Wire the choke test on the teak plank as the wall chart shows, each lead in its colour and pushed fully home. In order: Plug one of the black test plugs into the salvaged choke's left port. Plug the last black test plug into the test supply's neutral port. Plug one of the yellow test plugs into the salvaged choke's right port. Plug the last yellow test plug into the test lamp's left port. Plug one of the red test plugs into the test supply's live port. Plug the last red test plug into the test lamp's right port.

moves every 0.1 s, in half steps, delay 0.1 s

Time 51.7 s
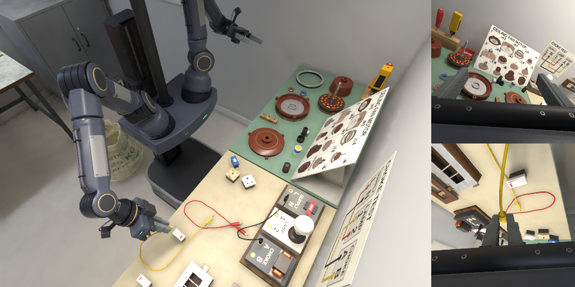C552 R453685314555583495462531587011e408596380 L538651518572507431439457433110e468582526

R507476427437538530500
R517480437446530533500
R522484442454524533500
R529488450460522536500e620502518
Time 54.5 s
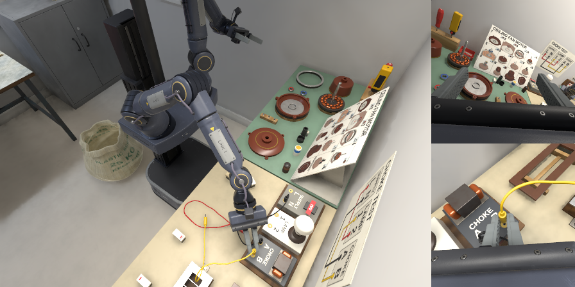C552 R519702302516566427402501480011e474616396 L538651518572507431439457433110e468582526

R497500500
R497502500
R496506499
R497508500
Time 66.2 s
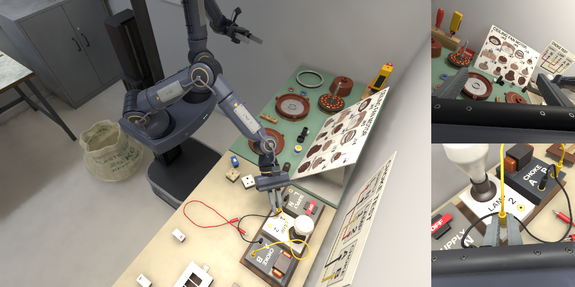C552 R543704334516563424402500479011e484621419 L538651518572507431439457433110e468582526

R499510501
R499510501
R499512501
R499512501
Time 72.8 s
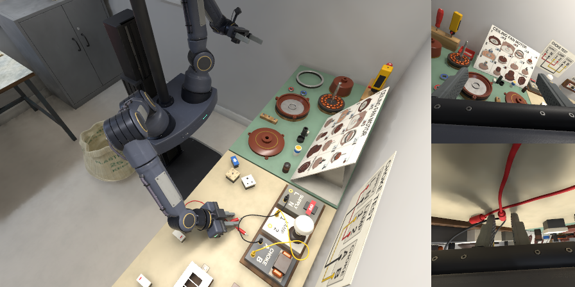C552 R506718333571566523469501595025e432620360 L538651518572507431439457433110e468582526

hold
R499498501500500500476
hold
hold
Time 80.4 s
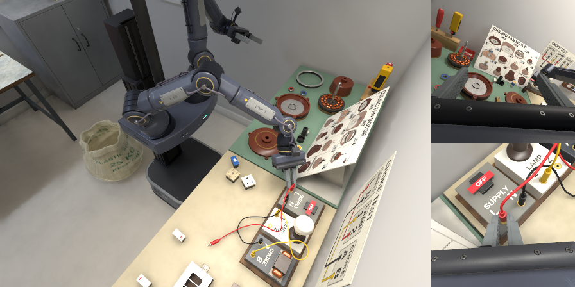C552 R560705358513574435402499479011e486625417 L538651519572507431439457433110e468582526

R499512499
R497512500
R497516500
R497518500
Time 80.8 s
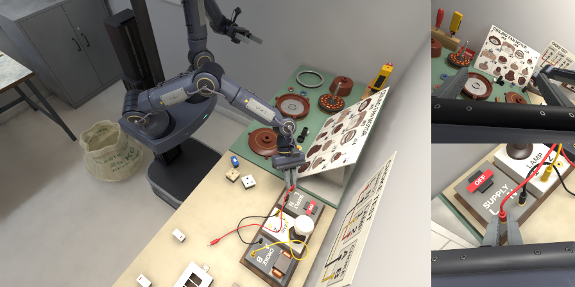C552 R560707358513574434402499479011e487626418 L538651519572507431439457433110e468582526

R497520500
R497518500
R497520500
R499500499503500500500
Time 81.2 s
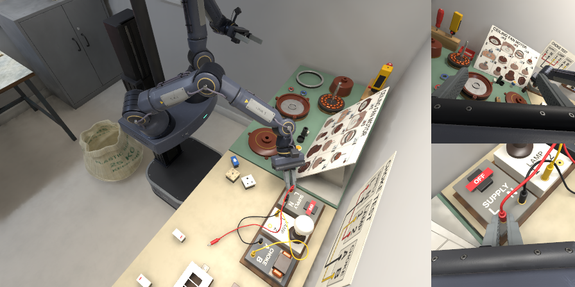C552 R560708358514573433402500479011e487626418 L538651519572507431439457433110e468582526

hold
hold
hold
hold
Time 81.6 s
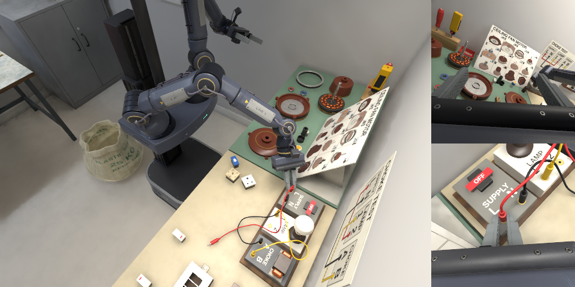C552 R560708358513574434402499480011e487626418 L538651519572507431439457433110e468582526

hold
R499500499503500500514
hold
hold
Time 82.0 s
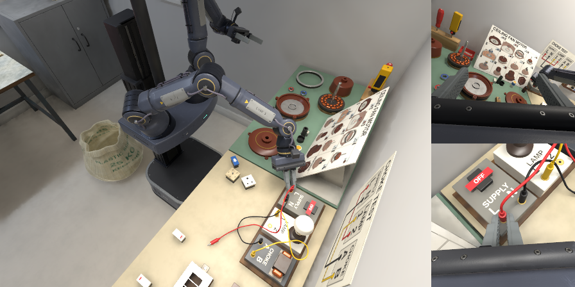C552 R560708358513575435402499480016e487626417 L538651518572507431439457433110e468582526

hold
hold
hold
R494490508
R491472522
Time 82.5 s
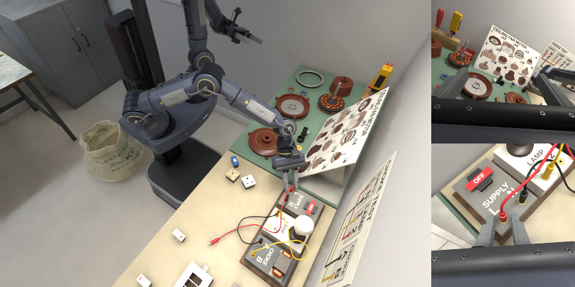C552 R560708358513575435402499480025e487626417 L538651518572507431439457433110e468582526

R488448542
R482424562
R468412562504502496500
R451412544516504490500
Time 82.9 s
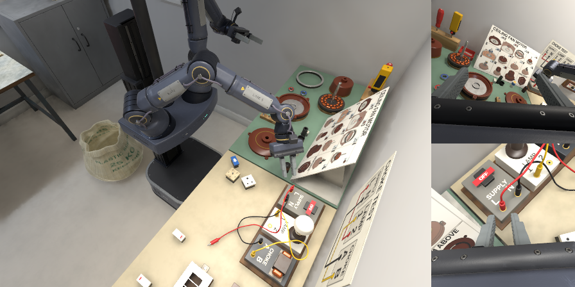C552 R557696368514575435402500479025e483618422 L539651519572507431439457433110e468582526

R442430517530508479509
R448454495549516467500
R457478478559524457500
R460486470560528450500
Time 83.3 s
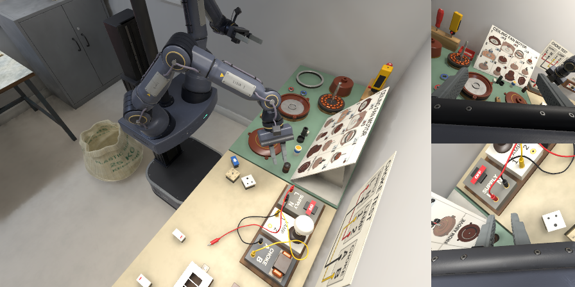C552 R547683371524586455403522491026e467601418 L538651519572507430439457433110e468582526

R461488468556532449500
R460488464553536449500
R455490460549542447500
R456492457545544448500
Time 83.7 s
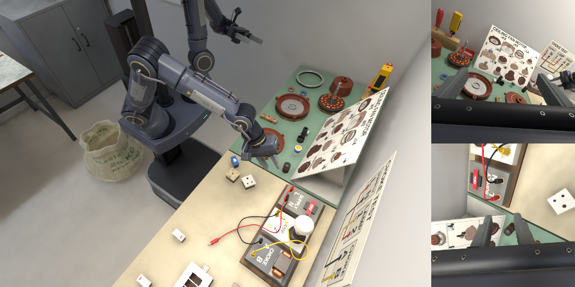C552 R539681364549585480420553528034e448593400 L538651518572507430439457433110e468582526

R454494455543548447500
R454496453541550450500
R454496453538554453500
R453496451533558454500
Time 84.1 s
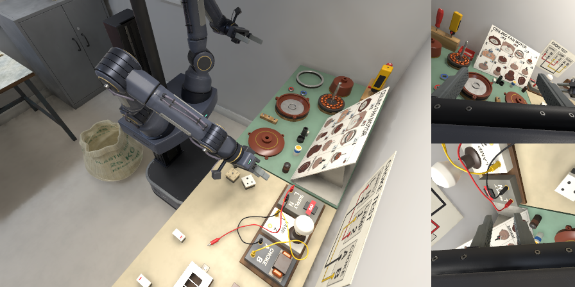C552 R530680354572567481461561569034e430593387 L538651518572507430439457433110e468582526

R454498453530560457500e443524452
R451500450530564457500e461522463
R454500453528564459500e482516476
R454502453526568461500e500514483
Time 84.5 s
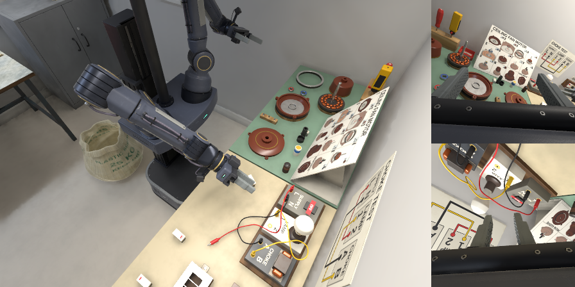C552 R520680344577549460514548587034e418598378 L538651518572507430439457433110e468582526

R454504453523572464500
R453506454522572468500
R456508457522574474500
R458508460522574476500
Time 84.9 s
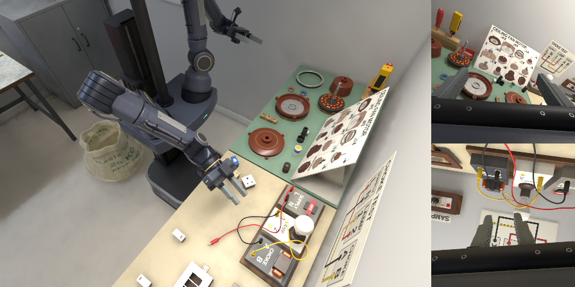C552 R510681334560541431566522572034e420600374 L538651518572507431439457433110e468582526

R460510461520576478500
R460512461520578481500
R461514465523578483500
R465514470523578486500
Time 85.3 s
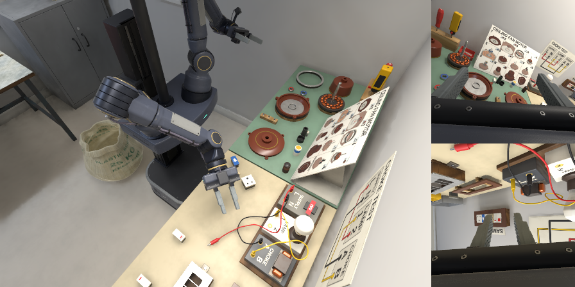C552 R501684326523546414596501527034e429604373 L538651518572507431439457433110e468582526

R469516474523578489500
R472520477524578493500
R471526478526578495500
R472534480526576498500
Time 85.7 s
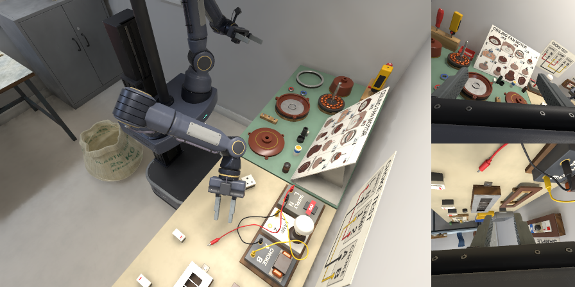C552 R495688320479561423595494470034e439610370 L538651518572507431439457433110e468582526

R473550481524564499500
R475574483516538499500e526564469
R479582484506516500500
R489566491
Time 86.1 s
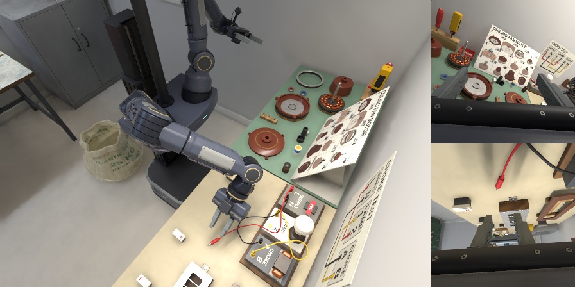C552 R489701316454571446576501435034e448623364 L538651518572507431439457433110e468582526

R496540496
R497514500
hold
hold
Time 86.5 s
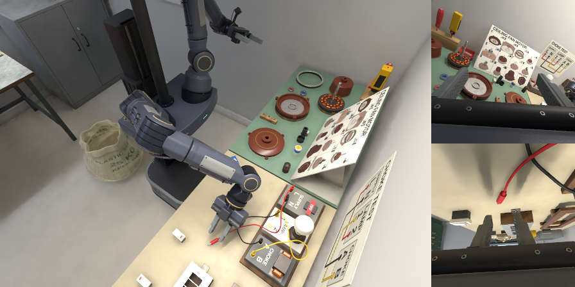C552 R489709315453571447576501435034e450629362 L538651518572507431439457433110e468582526

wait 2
R496510496499502499500
R492520491499504499500
R489530491500506500500
R492534494
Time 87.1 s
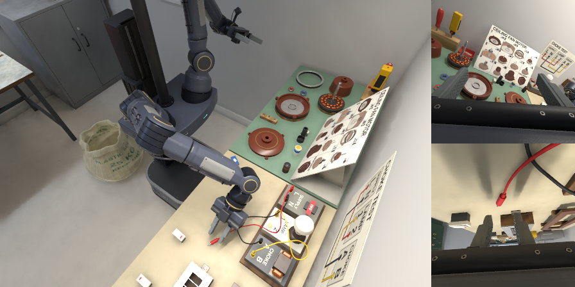C552 R488711314453571447575500434034e450630362 L538651518572507431439457433110e468582526

R496532499499502499500
R497524500
R499516501
R500510500
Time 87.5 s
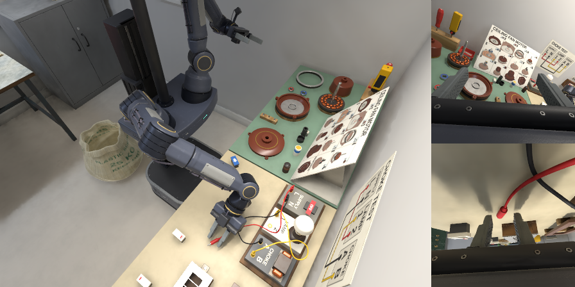C552 R487718314452570447574499432034e451634360 L538651518572507431439457433110e468582526

R500504500
hold
hold
R497498500500500500466
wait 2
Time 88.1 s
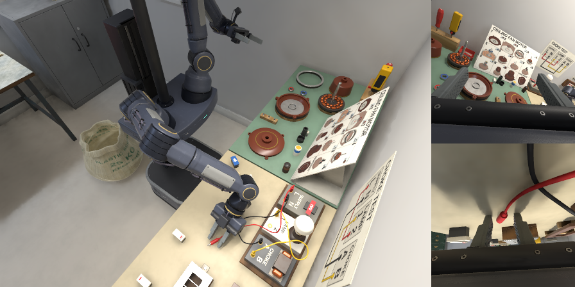C552 R487719313452570447574499433034e452635360 L538651518572507431439457433110e468582526

hold
hold
hold
hold
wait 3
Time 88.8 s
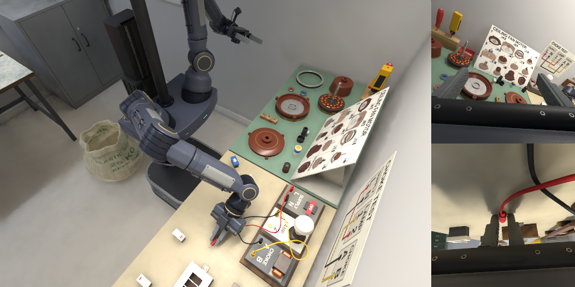C552 R487719313452570447574499432011e451635360 L538651518572507431439457433110e468582526

hold
hold
R499476501
R497448503501500499500
R496410504503496500500
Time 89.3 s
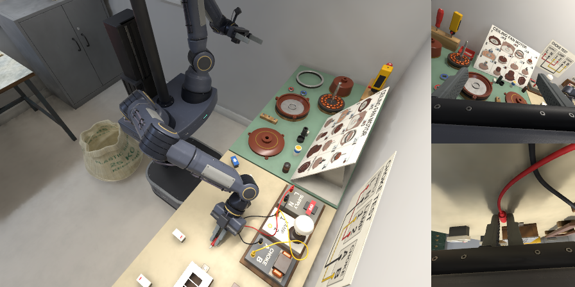C552 R487718313452570447574500433011e451634360 L538651518572507431439457433110e468582526

R494392506508486503500
R494388508522466509500
R491402511534448515500
R494422511539440523500
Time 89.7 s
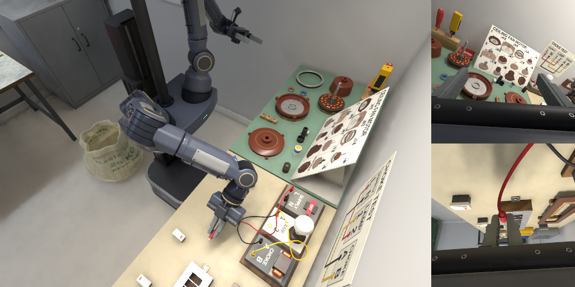C552 R486697314457574448581506442011e443621364 L538651518572507431439457433110e468582526

R497438508542438529500
R503454509540438533500
R507460507538438536500e494500497
R511466509532436539500e506506497
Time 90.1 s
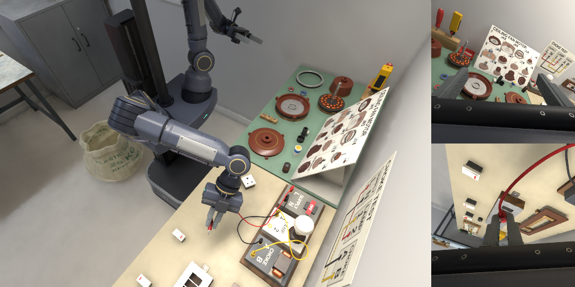C552 R486683317464581454592538495011e435614365 L538651518572507431439457433110e468582526

R514472509526438539500
R521476510523434541500
R524480510520434541500
R527484508515434541500
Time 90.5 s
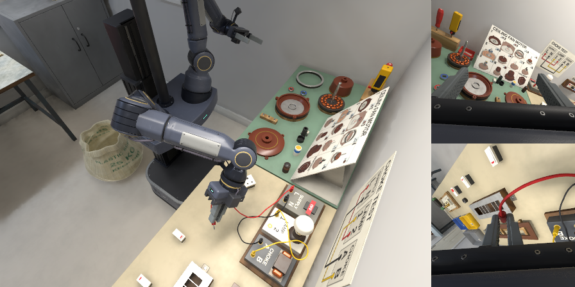C552 R489678318463580454573556538011e438614366 L538651518572507431439457433110e468582526

R528488509512432541500
R531492509509430541500
R532492508508430540500
R535496508504430538500
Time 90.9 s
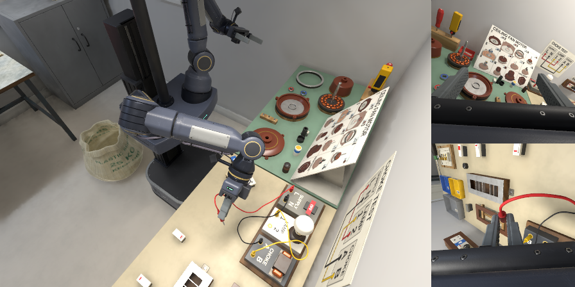C552 R497675320466573441519567572011e442614368 L538651518572507431439457433110e468582526

R537496506502430537500
R541498508499430537500
R545500509498432538500
R556502512496432545500
